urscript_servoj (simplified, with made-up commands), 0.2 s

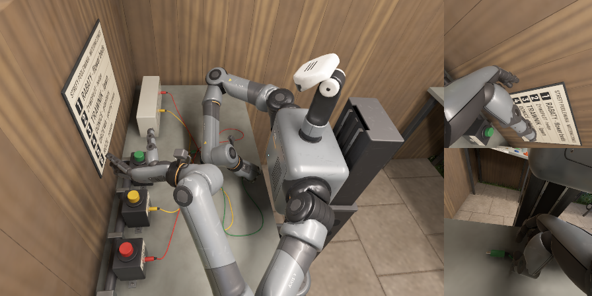R joints 72 57 -93 130 -73 81 104, 183 -121 24, -2 -35 -94, -96 26 -7, 6, tips 17 30 108, 25 63 109, 6 43 75, -13 40 67. L joints 37 63 -1 127 -125 60 -38, 547 96 415, 53 -85 8, -80 -46 39, 96, tips 17 13 122, 29 -106 123, 6 -107 125, -18 -107 121. Torso joints 585. Base. Camera 352 567 931, -5 -68 -73, -100 1 6
right: servoj([1.2522, 0.9921, -1.6246, 2.2631, -1.2758, 1.4118, 1.8168])
right: rq_move(238)
right: set_thumb([0.017, 0.030, 0.108])
right: set_index([0.025, 0.063, 0.109])
right: set_middle([0.006, 0.043, 0.075])
right: set_ring([-0.013, 0.040, 0.067])
left: servoj([0.6431, 1.0985, -0.0126, 2.2224, -2.1844, 1.0457, -0.6577])
left: rq_move(0)
left: set_thumb([0.017, 0.013, 0.122])
left: set_index([0.029, -0.106, 0.123])
left: set_middle([0.006, -0.107, 0.125])
left: set_ring([-0.018, -0.107, 0.121])
set_torso([0.585])
set_base([0.000, 0.000, 0.0000])

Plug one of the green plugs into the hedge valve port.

right: servoj([1.2491, 1.0057, -1.6261, 2.2627, -1.2784, 1.4147, 1.8032])
right: set_index([0.025, 0.062, 0.109])
right: set_middle([0.006, 0.043, 0.074])
set_base([0.000, 0.000, -0.0004])
